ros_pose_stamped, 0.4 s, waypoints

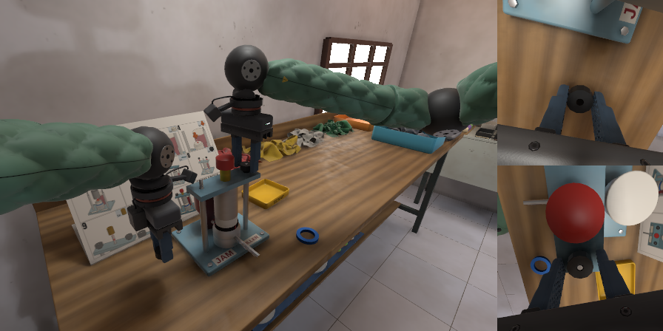R 727 -40 203, 0 0 -100, 98 18 0, 39. L 724 181 79, -1 0 -100, -100 0 1, 29. Base. Camera 330 309 443, 68 -61 -42, -66 -75 2
right_pose: {position: {x: 0.7273, y: -0.0402, z: 0.2033}, orientation: {x: -0.639, y: -0.769, z: 0.002, w: 0.001}}
right_gripper: {position: 0.0390}
left_pose: {position: {x: 0.7236, y: 0.1808, z: 0.0791}, orientation: {x: 0.707, y: -0.707, z: -0.003, w: 0.001}}
left_gripper: {position: 0.0286}
base: {forward: 0.0000, left: 0.0000, turn_left: 0.000}

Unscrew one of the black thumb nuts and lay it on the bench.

right_pose: {position: {x: 0.7279, y: -0.0398, z: 0.1996}, orientation: {x: -0.689, y: -0.725, z: 0.002, w: -0.001}}
left_pose: {position: {x: 0.7257, y: 0.1902, z: 0.0248}, orientation: {x: 0.707, y: -0.707, z: -0.002, w: 0.000}}
left_gripper: {position: 0.0000}
